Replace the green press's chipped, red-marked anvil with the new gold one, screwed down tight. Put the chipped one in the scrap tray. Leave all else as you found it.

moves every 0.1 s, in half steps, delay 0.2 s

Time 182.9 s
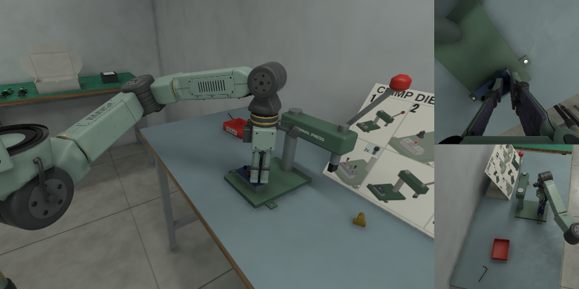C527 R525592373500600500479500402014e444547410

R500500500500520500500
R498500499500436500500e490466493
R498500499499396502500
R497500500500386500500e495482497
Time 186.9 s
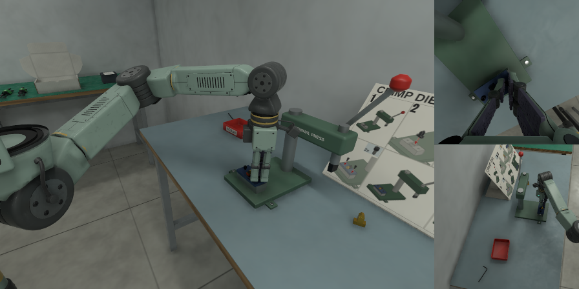C527 R525592373500600500503500400006e442541409

R498498499500388500500e498494499
R498498499499388502500e503508502
R498498499500386500500
R500498497500388500500e502504501
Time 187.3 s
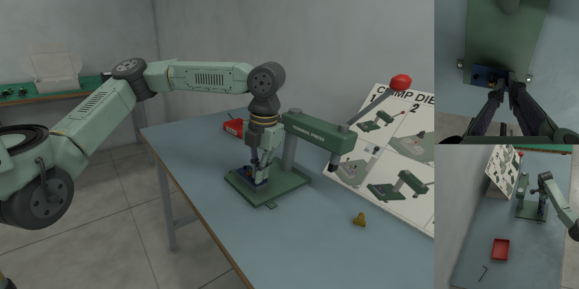C527 R524591373501600500576500435006e441537408

R500498497500386500500
R500498497498402499508e498490496
R498500499500480500500
R500500500499564502500
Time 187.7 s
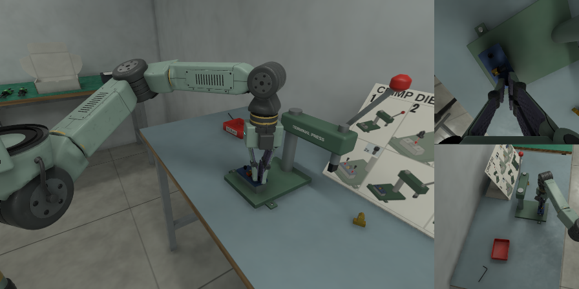C527 R524591372500600500599500514006e441537407

R500500503500606500500
R502500501500612500500
R500500500502614501500
R502500501502612501500
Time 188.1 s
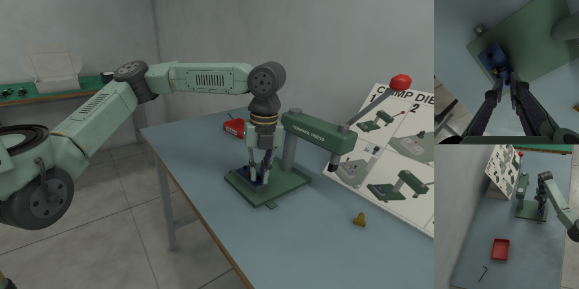C527 R524591372501600500600499490014e442540408

R502502501500612500500e510534507
R500502500500614500500
R500502500500614500500e499504502
R500500500500612500500
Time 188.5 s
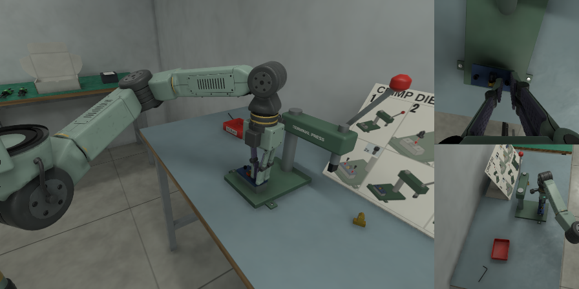C527 R525591372500600500559500419014e444546410

R502498501500612500500
R503500500500612500492e500490497
R501500498500610500500
R498498499501606498500
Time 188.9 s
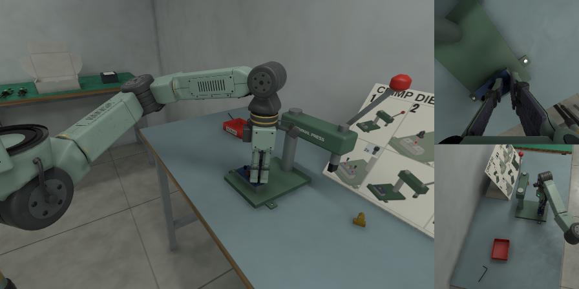C527 R525591373500600500479500402014e444549410

R498500499500566500500
R498500499500524500500
hold
R498500499499500502497
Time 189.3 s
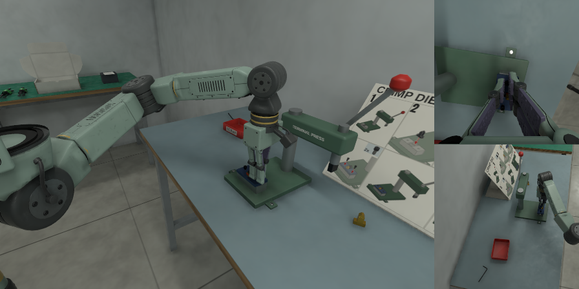C527 R525591373501600500421501438007e444548410

hold
hold
R498500499500452500500
R498500499500406500500
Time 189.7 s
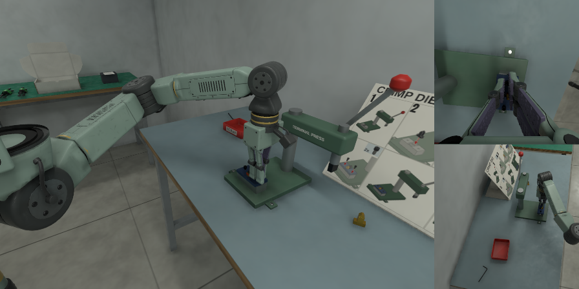C527 R525591373500600500420500440007e444549410

R498500499500386500500
R498500499500388500500
R498500499500388500500
R498500499498386499500
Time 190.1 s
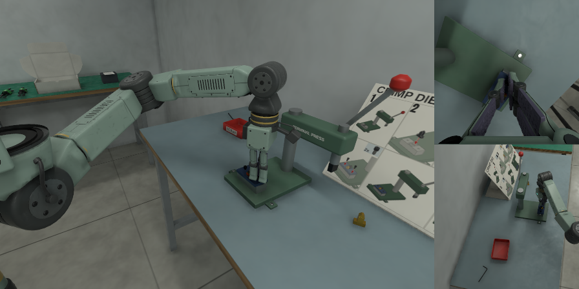C527 R525591373501600500463501407006e443545409

R498500499498386499500
R498500499499388502500e495486497
R498500499499388502500e500498500
R498500499500386500500e498496499
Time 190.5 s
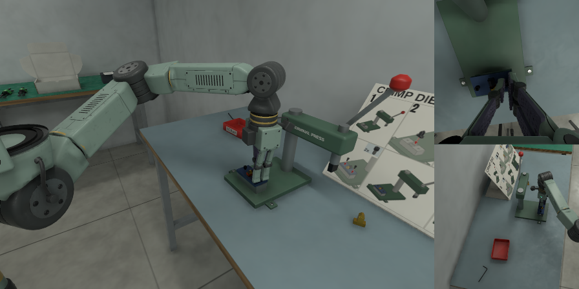C527 R525591373501600500544500410006e441538408

R500500497500388500500e499504502
R500500497500390500500
R500500497500386500500e502504501
R500500497500394500500e503508502
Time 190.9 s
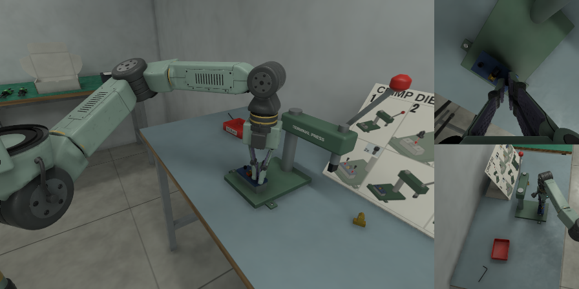C527 R524591373501600500596500472006e441538408

R498500499497432500500
hold
hold
hold
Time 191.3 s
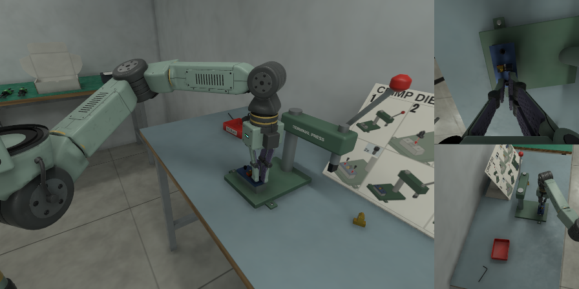C527 R524591372501600500591499541006e441537408

R501500498500548500508
R503500500502594501500
R503502500500612500500
R502502501500614500500
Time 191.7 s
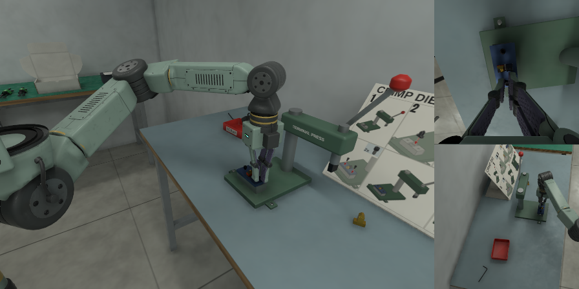C527 R524591372501600500595499530008e441538408

R500500500500614500500
R501500498502612501500e511532505
R503500500502612501500
R506500502500614500500e506504499
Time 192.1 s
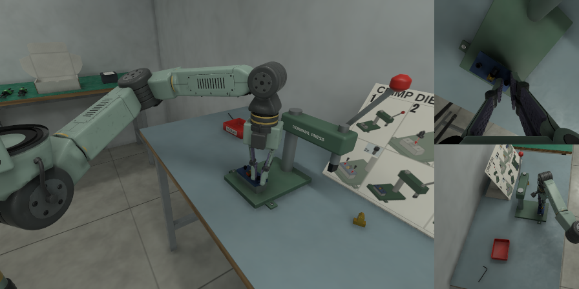C527 R525591372501600500587499450014e443544409

R507500500500612500500
R505500496500612500500
R502500494500612500500e500492497
R499500494500612500500
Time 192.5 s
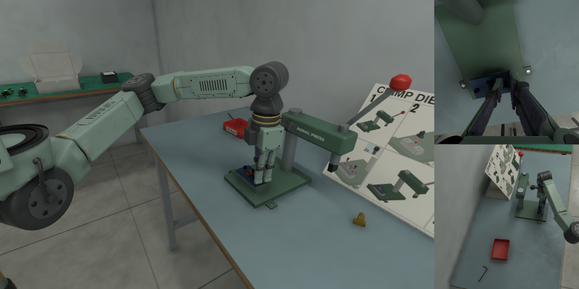C527 R526591372500600500521500402014e445547410

R496498495500610500500
R497502498500614500492e498506503
R497502498500612500500
R496500499500598500500e491482499
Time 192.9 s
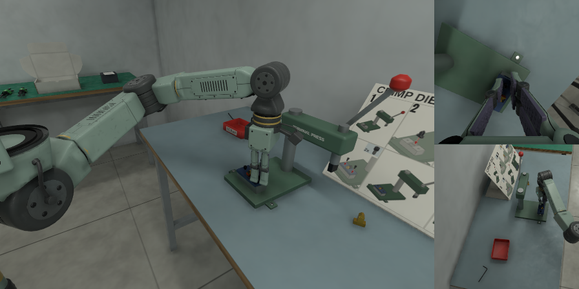C527 R526591371500600500441500419014e446548409

R498500499500522500500
R503500500500436500500
R503500502500396500500
R503500502500388500497e496480495
